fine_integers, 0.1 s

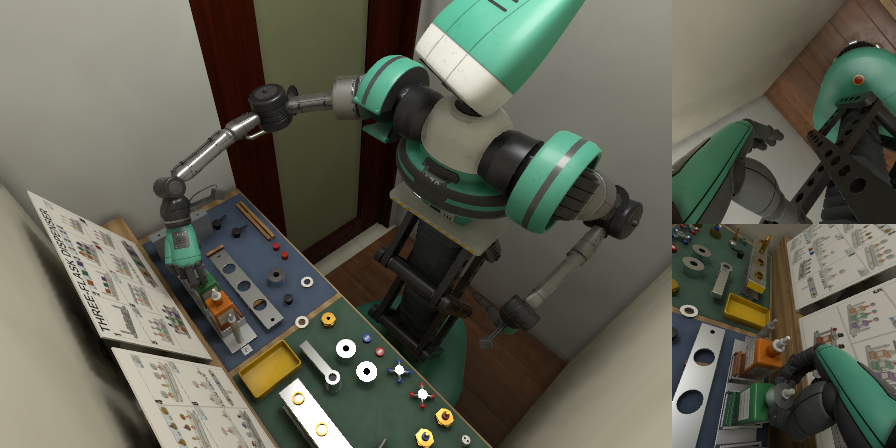R 557 -310 1003, 1 -1 -100, 47 88 0, 23, tips 15 26 124, 24 64 125, 6 65 125, -10 40 63, -21 39 57. L 26 209 834, -37 -74 -56, 25 -66 71, 96, tips 15 12 123, 21 -106 124, 4 -106 125, -13 -107 122, -28 -104 102. Base. Camera 716 332 1846, -45 -47 -76, -72 70 0
55726,-31043,100328,7649,30313,-30,2337,1542,2628,12374,2401,6440,12538,586,6491,12483,-984,4016,6265,-2090,3928,5659,2594,20903,83359,22214,919,-5643,9600,1505,1197,12309,2111,-10565,12424,397,-10619,12530,-1256,-10691,12154,-2816,-10436,10223,0,0,0

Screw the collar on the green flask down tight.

55722,-31090,100391,12372,28718,-72,810,1680,4862,11679,2203,5195,12145,529,5500,12093,-985,4018,5991,-1999,3928,5495,2582,20909,83357,22215,919,-5642,9600,1504,1197,12309,2112,-10565,12424,397,-10618,12530,-1257,-10691,12154,-2817,-10436,10223,-5,8,-1
